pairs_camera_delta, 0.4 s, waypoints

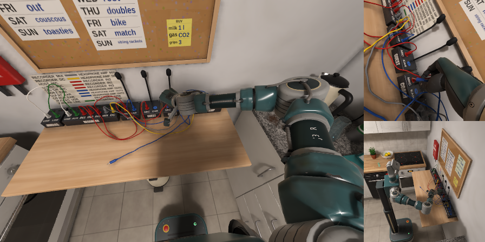R -68 -88 694, 1 15 99, -77 -63 10, 0, tips 15 37 125, 17 59 126, 7 45 63, -10 43 56, -22 41 51. Base. Head -7 52. Camera 1528, 0 -62 -79

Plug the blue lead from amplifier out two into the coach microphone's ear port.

position x=+12 y=-17 z=+19 rotation rx=+6.2 ry=+5.6 rz=-15.3 thumb thumb_x=+1 thumb_y=+14 thumb_z=-4 index index_x=+2 index_y=-15 index_z=-5 middle middle_x=+0 middle_y=-1 middle_z=+1 ring ring_x=+0 ring_y=+0 ring_z=+0 little little_x=+0 little_y=+0 little_z=+0 | base forward=+0 left=+0 turn_left=+0.0
